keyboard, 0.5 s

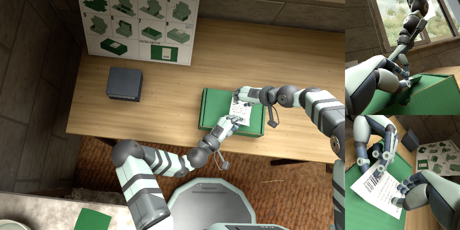R 264 955 267, 0 100 1, -92 -1 39, 19, tips 12 23 105, 18 55 105, 3 55 105, -10 56 102. L 251 944 194, 78 50 39, -12 71 -69, 2, tips 12 -28 104, 14 -49 105, 6 -37 56, -8 -35 50. Base. Camera 1040, 1 97 22, 100 -1 0

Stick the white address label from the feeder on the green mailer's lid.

R> z2 index 0 0 1 L> a5 r9 s4 z10 thumb 1 6 0 index -1 -5 1 middle 0 -1 4 ring 0 0 5
